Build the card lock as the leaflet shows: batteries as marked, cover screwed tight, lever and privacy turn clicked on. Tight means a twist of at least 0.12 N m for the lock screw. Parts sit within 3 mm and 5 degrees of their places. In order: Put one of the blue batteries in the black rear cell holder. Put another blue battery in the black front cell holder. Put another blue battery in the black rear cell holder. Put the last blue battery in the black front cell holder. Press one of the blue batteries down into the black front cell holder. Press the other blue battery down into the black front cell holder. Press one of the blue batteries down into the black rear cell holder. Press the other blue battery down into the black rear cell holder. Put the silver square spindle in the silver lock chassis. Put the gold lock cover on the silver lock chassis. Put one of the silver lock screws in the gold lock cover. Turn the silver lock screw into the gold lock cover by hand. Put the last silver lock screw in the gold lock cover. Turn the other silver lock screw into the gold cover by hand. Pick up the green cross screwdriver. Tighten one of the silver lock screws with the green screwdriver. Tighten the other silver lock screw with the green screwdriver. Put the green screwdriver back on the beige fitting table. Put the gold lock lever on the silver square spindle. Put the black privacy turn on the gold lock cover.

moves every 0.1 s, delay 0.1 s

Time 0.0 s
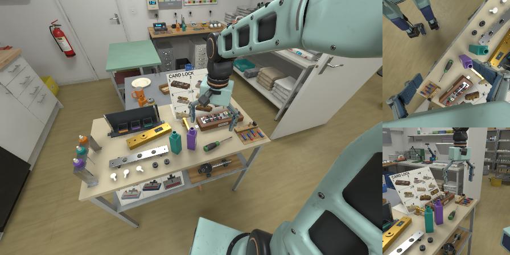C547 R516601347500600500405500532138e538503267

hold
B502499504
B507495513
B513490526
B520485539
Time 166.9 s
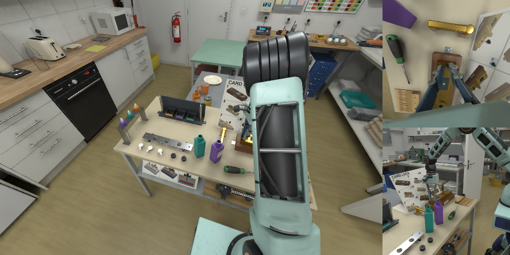C547 R569647373501600500482500598019e532528310

R500501500500441501500
R499501500500440501500
R499501500500441500500
R500501500500442500500
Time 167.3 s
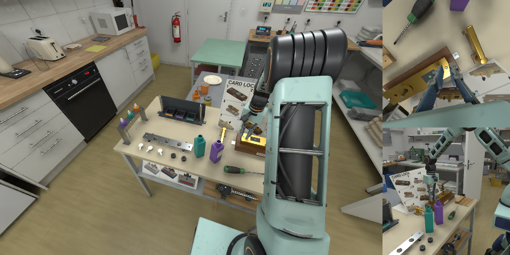C547 R569647373500600500418500557018e540526308

R500501500500443500500
R501500500500441501500
R501500500499442500500e515500498
R501500500500441500500
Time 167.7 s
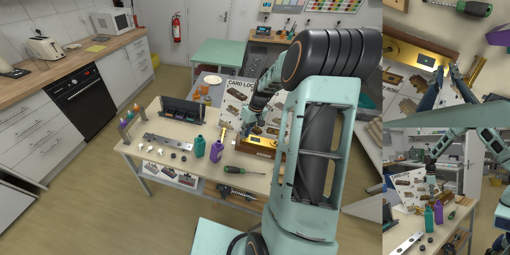C547 R569647373500600500408500461019e548524305

R499500500500441500500
R500500500500441500500
R500500500500441501500
R501500500500442501500
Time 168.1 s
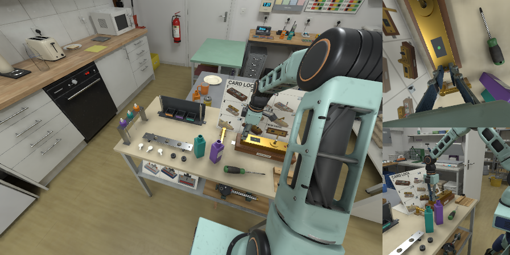C547 R569647373501600500474500403018e555525304

R501500500500443500500
R500500500500441500500e514503497
R500500500500442500500
R500500500500446500500
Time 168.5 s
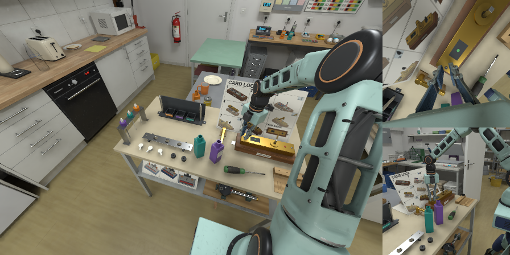C547 R569647373500600500559500419018e563526302

R500500500500467500500
R500500500500488500500
hold
hold
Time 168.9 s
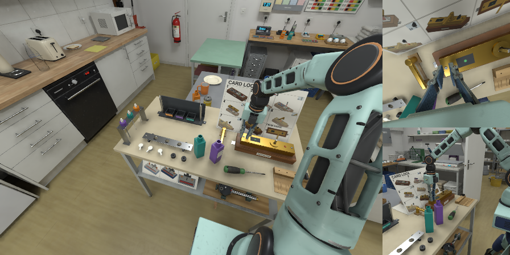C547 R569647373501600500592499460019e567527301

R500500500500501501481
hold
R500500500500500500500
hold
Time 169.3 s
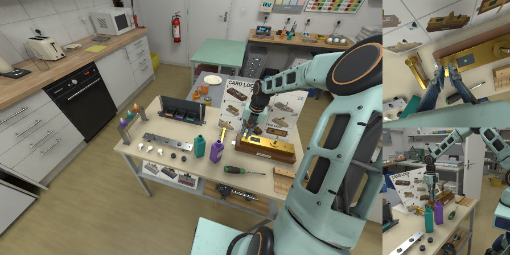C547 R569647373500600500591500459013e568527301

R500500500
hold
R500500500500504500500
R500500500500525500500
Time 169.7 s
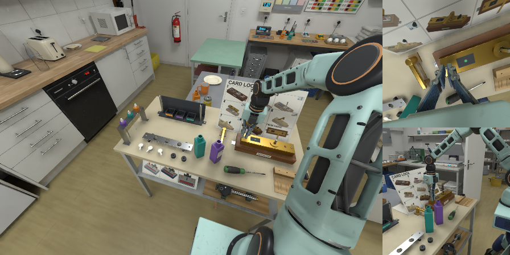C547 R569647373500600500591500460007e567527301

R500500500500547500500
R500500500500557500500
R500500500500558499500
R500501500499558499500
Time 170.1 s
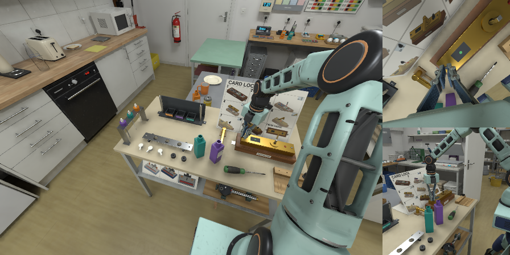C547 R569647373500600500552500415007e563526302

R500501500499558500500
R500501500500559500500
R500501500500558499500
R500501500500558499500
